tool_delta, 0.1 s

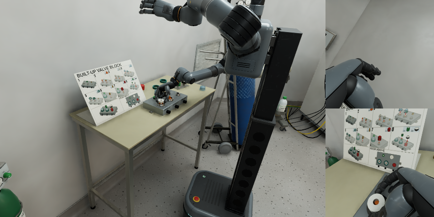R 19 570 1188, -14 73 -67, -92 15 35, 23, tips 17 18 123, 26 71 125, 6 45 64, -14 43 57. L -38 53 1099, -43 21 88, 88 33 35, 96, tips 17 13 122, 29 -106 123, 6 -107 125, -18 -107 121. Base. Camera 1493, 2 47 88, 100 -5 0

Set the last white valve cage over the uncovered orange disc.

R504499488500500500514t500490500i501512500m500499507r500499505 L500500500 B500500500
